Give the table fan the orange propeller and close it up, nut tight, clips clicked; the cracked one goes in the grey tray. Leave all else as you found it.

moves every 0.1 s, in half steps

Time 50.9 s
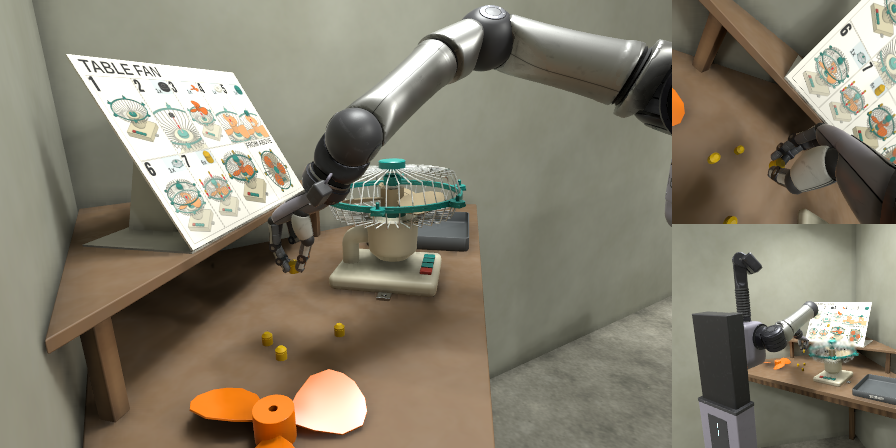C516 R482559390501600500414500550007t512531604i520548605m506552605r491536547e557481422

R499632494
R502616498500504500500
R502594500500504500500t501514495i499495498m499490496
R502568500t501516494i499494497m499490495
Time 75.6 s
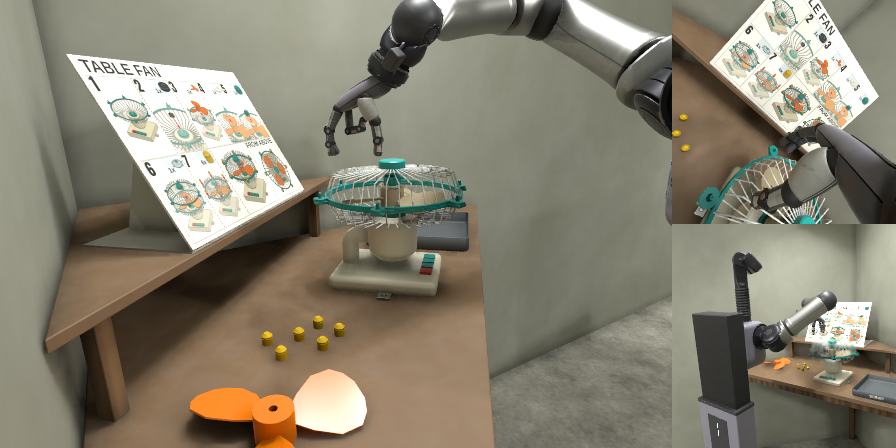C516 R508518423500600500411500546066t513500605i520578605m505578605r492534556e592467449

R585464604500468498500e626558572
R582488603502468500500e619576563
R577514593502468500500
R557544568502472500500
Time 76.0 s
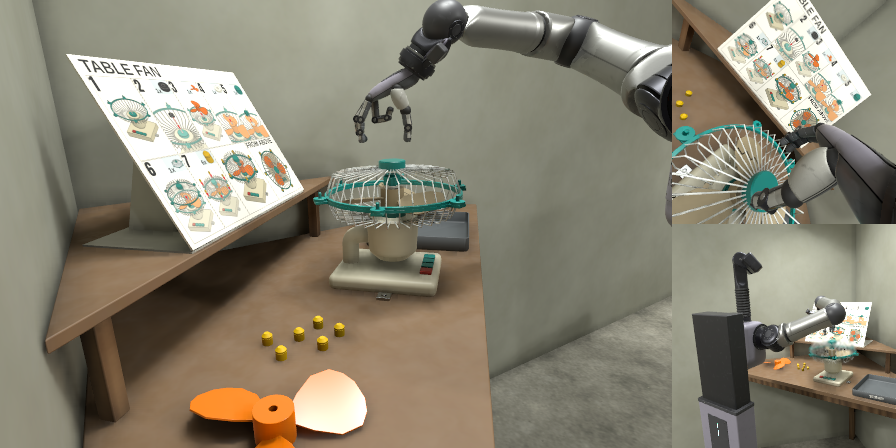C516 R522517441500600500404500529066t513500605i520578605m505578605r492534556e612479461

R534562539500478498500
R515564516500486498500
R505552503
R502532500
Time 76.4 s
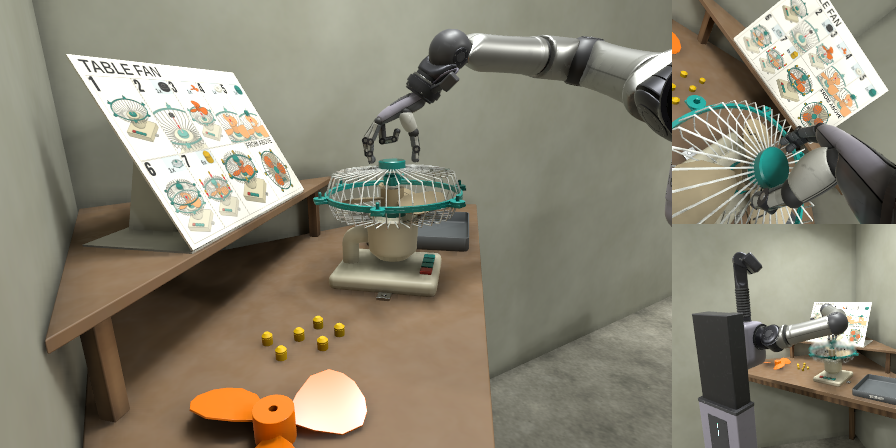C516 R525527444500600499402500521066t513500605i520578605m505578605r492534556e619487464

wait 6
R498500498
hold
hold
hold
